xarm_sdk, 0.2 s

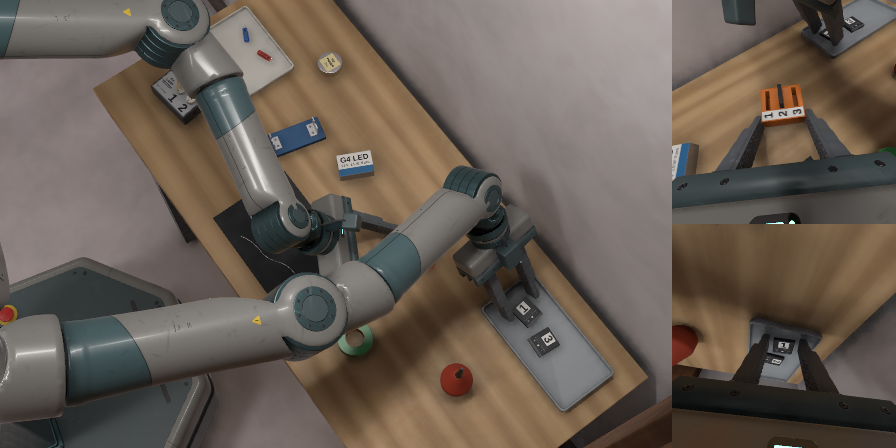R 826 -324 21, 18 -52 -84, 94 33 0, 47. L 673 -166 22, 66 -19 -73, -27 -96 0, 67. Camera 405 -620 1582, 12 32 -94, 92 -39 -2
right.set_servo_cartesian([825.6, -324.4, 20.9, -179.9, 33.3, 109.4])
right.set_gripper_position(309)
left.set_servo_cartesian([673.4, -165.7, 21.8, 179.8, -43.0, -15.8])
left.set_gripper_position(447)

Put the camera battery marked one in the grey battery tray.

right.set_servo_cartesian([825.5, -324.2, 21.4, -180.1, 33.2, 109.3])
right.set_gripper_position(307)
left.set_servo_cartesian([673.4, -165.8, 21.7, 179.8, -43.1, -15.7])
left.set_gripper_position(398)
